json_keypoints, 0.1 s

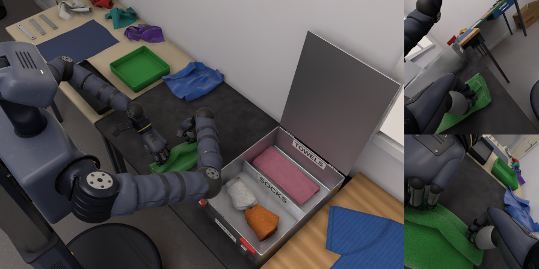R 544 -19 823, -1 -14 -99, 7 99 -14, 0, tips 13 45 123, 20 50 125, 5 48 125, -13 47 122, -28 49 109. L 386 -10 822, -1 -23 -97, 4 97 -23, 0, tips 13 -46 122, 20 -51 126, 4 -49 124, -13 -47 122, -27 -49 109. Base. Camera -38 -738 2062, 41 45 -79, 73 -68 -1
{"right": {"points": [545.3, -1.8, 942.0, 543.5, -28.8, 824.6, 544.9, -9.0, 821.8], "thumb": [13.5, 44.7, 122.6], "index": [20.5, 49.6, 125.4], "middle": [4.5, 48.0, 124.6], "ring": [-13.0, 47.2, 122.0], "little": [-28.0, 49.0, 109.2]}, "left": {"points": [387.0, 17.8, 938.7, 386.4, -0.7, 819.7, 385.7, -20.1, 824.4], "thumb": [13.2, -46.2, 122.2], "index": [20.4, -50.6, 125.6], "middle": [3.5, -48.6, 124.3], "ring": [-12.8, -47.4, 121.7], "little": [-27.3, -48.6, 109.1]}, "base": [0.0, 0.0, 0.000]}

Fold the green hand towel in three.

{"right": {"points": [545.0, -11.4, 940.2, 543.8, -34.0, 821.9, 545.3, -14.2, 819.8], "thumb": [15.5, 37.7, 122.6], "index": [20.9, 57.7, 125.9], "middle": [4.0, 60.1, 125.6], "ring": [-13.5, 62.3, 123.0], "little": [-29.5, 65.6, 110.2]}, "left": {"points": [386.5, 6.0, 939.2, 385.9, -4.1, 819.2, 385.2, -23.9, 822.6], "thumb": [15.7, -38.2, 122.2], "index": [21.0, -58.2, 125.1], "middle": [3.6, -62.2, 126.3], "ring": [-12.7, -59.5, 122.2], "little": [-29.4, -62.3, 110.2]}}
